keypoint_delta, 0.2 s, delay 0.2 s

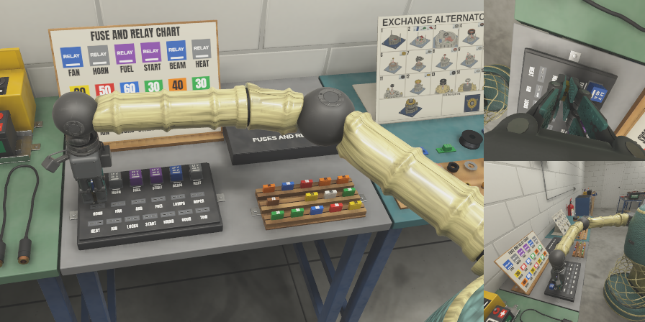R -277 868 731, 0 100 0, -20 0 98, 8. Base. Camera 1747, 4 71 70, 100 -6 0

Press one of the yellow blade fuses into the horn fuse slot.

R501513500498500507501500492 B500500500
